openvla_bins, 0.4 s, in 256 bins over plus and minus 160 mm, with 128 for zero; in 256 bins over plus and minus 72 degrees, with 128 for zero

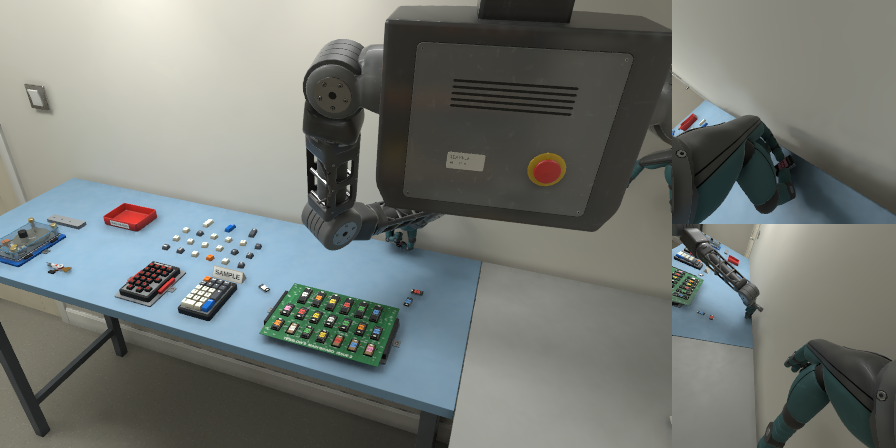R 687 -57 1066, 0 85 53, -60 -42 68, 96, tips 15 -12 123, 21 106 124, 4 106 125, -13 107 122. L 189 69 1425, -1 86 52, 65 40 -65, 4, tips 17 -33 106, 18 -60 107, 7 -44 67, -10 -41 59. Base. Camera 803, 1 -85 -52

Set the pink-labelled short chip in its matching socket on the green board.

128 128 128 128 128 128 255 128 128 128 128 128 128 128 128 128 128 128 128 122 116 94 115 147 130 4 128 128 128 128 129 128 128 128 128 128 128 128 128 128 128
